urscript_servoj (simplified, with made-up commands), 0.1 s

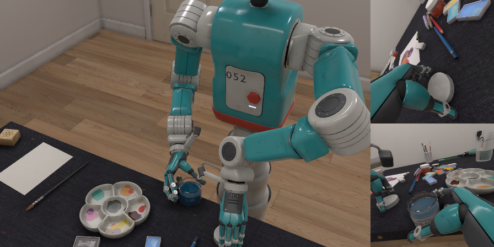R joints -22 19 -19 124 9 -19 70, 279 -37 22, 37 83 -42, 92 -39 4, 63, tips 10 -8 81, 16 69 82, 4 70 83, -7 26 44, -14 25 39. L joints 100 24 -131 117 -142 75 -49, 340 78 15, 1 0 -100, -95 -31 -1, 63, tips 10 8 81, 14 -69 82, 3 -70 83, -8 -70 80, -19 -69 68. Torso joints 294. Camera 805 245 661, -69 -38 -61, -48 88 -1
right: servoj([-0.3816, 0.3238, -0.3316, 2.1654, 0.1573, -0.3398, 1.2157])
right: rq_move(0)
right: set_thumb([0.010, -0.008, 0.081])
right: set_index([0.016, 0.069, 0.082])
right: set_middle([0.004, 0.070, 0.083])
right: set_ring([-0.007, 0.026, 0.044])
right: set_little([-0.014, 0.025, 0.039])
left: servoj([1.7418, 0.4200, -2.2846, 2.0353, -2.4797, 1.3044, -0.8578])
left: rq_move(0)
left: set_thumb([0.010, 0.008, 0.081])
left: set_index([0.014, -0.069, 0.082])
left: set_middle([0.003, -0.070, 0.083])
left: set_ring([-0.008, -0.070, 0.080])
left: set_little([-0.019, -0.069, 0.068])
set_torso([0.294])

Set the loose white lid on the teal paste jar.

right: servoj([-0.3725, 0.3086, -0.3396, 2.1535, 0.1499, -0.3416, 1.2108])
right: set_index([0.015, 0.069, 0.082])
right: set_ring([-0.006, 0.026, 0.044])
left: servoj([1.7302, 0.4177, -2.2887, 2.0269, -2.4904, 1.3013, -0.8525])
